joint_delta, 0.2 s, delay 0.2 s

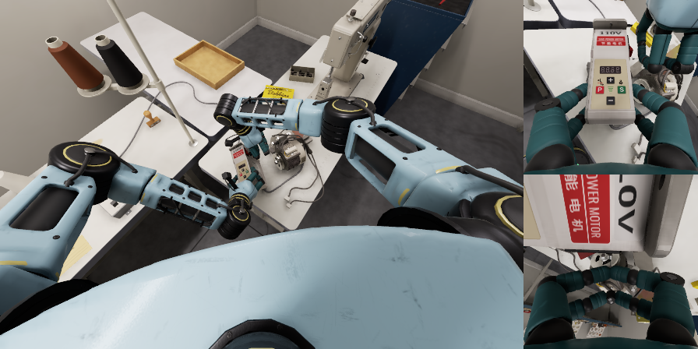R joints 67 5 -92 61 62 -100 56, 487 -98 133, -8 -44 -89, 99 3 -10, 0, tips 19 -6 108, 19 6 108, -19 11 108, -19 -11 108. L joints 70 12 -130 113 -5 -82 -117, 387 -20 123, 77 -26 -58, 5 -89 46, 49, tips 18 31 131, 19 -33 131, -19 -33 131, -19 31 131. Torso joints 797. Base. Head -12 65. Camera 116 -13 715, 42 -9 -90, -21 -98 0

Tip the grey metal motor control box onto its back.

R500459482452487480501500t500506495i500487486m500486488r500514488 L498499497502489491503485t500477493i500535488m500535488r500466488 B500500500
